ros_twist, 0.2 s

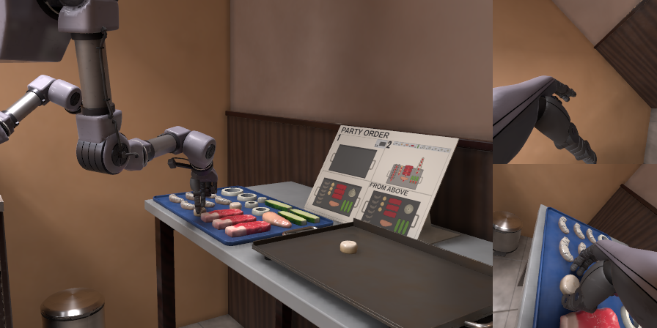R 485 -198 882, 0 0 -100, 89 45 0, 46, tips 15 17 125, 23 77 125, 5 77 125, -11 40 66, -27 37 59. L 513 237 1088, 39 28 -88, -86 -23 -45, 96, tips 15 12 123, 26 -105 124, 5 -106 125, -16 -106 122, -40 -102 103. Base. Camera -724 -948 1261, 88 43 -17, 44 -90 0

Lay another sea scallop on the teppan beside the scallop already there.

right_twist: {linear: {x: -0.001, y: -0.002, z: -0.048}, angular: {x: 0.00, y: 0.00, z: 0.00}}
right_gripper: {position: 0.037}
right_thumb: {thumb_x: 0.000, thumb_y: 0.007, thumb_z: 0.000}
right_index: {index_x: -0.001, index_y: -0.007, index_z: 0.000}
right_middle: {middle_x: 0.000, middle_y: -0.010, middle_z: 0.000}
right_ring: {ring_x: 0.000, ring_y: 0.000, ring_z: 0.000}
right_little: {little_x: 0.000, little_y: 0.000, little_z: 0.000}
left_twist: {linear: {x: 0.000, y: 0.000, z: 0.000}, angular: {x: 0.00, y: 0.00, z: 0.00}}
left_gripper: {position: 0.096}
left_thumb: {thumb_x: 0.000, thumb_y: 0.000, thumb_z: 0.000}
left_index: {index_x: 0.000, index_y: 0.000, index_z: 0.000}
left_middle: {middle_x: 0.000, middle_y: 0.000, middle_z: 0.000}
left_ring: {ring_x: 0.000, ring_y: 0.000, ring_z: 0.000}
left_little: {little_x: 0.000, little_y: 0.000, little_z: 0.000}
cmd_vel: {linear: {x: 0.000, y: 0.000}, angular: {z: 0.00}}
